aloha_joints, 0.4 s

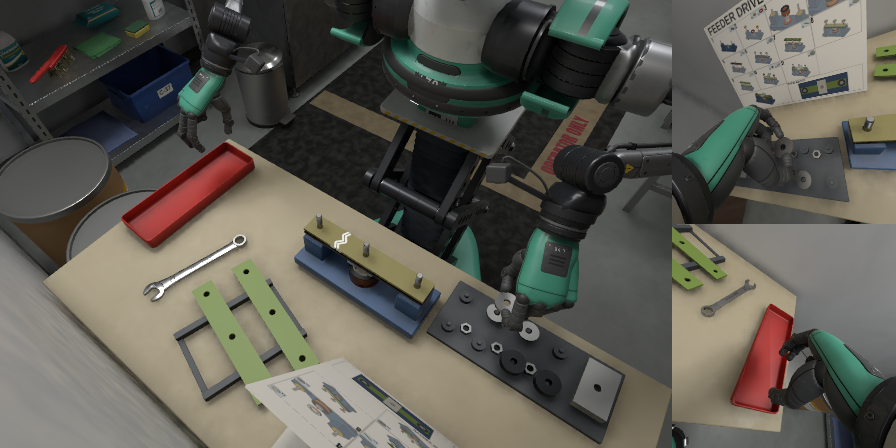R joints 89 102 -81 140 -118 66 -123, 401 -338 954, 0 1 -100, 98 -21 0, 54, tips 14 12 124, 24 82 125, 6 82 126, -10 40 66, -21 39 60. L joints 108 96 -97 142 59 -73 78, 412 300 964, 6 -15 -99, -91 -41 1, 15, tips 17 -25 107, 17 -67 109, 6 -45 63, -10 -43 56, -22 -41 51. Torso joints 228. Base. Camera 772 282 1542, -46 -38 -80, -60 80 -3
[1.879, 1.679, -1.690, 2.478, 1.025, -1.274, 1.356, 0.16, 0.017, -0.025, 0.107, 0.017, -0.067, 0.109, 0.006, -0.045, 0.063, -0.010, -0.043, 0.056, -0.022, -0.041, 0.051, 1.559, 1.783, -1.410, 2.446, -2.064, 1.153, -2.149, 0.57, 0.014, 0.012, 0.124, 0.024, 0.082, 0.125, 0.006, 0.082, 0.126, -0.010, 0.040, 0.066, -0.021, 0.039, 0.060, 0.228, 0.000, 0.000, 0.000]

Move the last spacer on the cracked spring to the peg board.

[1.865, 1.999, -1.858, 2.435, 0.992, -0.997, 1.011, 0.00, 0.017, -0.036, 0.103, 0.019, -0.056, 0.104, 0.006, -0.045, 0.063, -0.010, -0.043, 0.056, -0.021, -0.042, 0.051, 1.556, 1.780, -1.413, 2.444, -2.069, 1.152, -2.147, 0.57, 0.014, 0.012, 0.124, 0.024, 0.082, 0.126, 0.006, 0.082, 0.126, -0.010, 0.040, 0.066, -0.021, 0.039, 0.060, 0.229, 0.000, 0.000, 0.000]
